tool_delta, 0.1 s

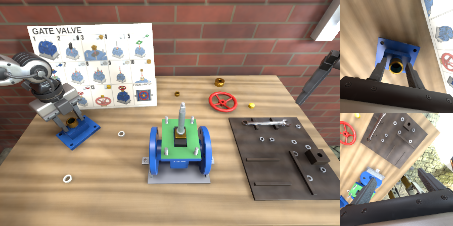R 285 203 181, 0 100 0, 76 0 -65, 101. L -324 426 334, 0 100 0, 59 0 81, 47. Base. Head 0 49. Camera 476, 0 75 66, 100 0 0

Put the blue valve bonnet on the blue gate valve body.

R500500500 L500500500500500500475
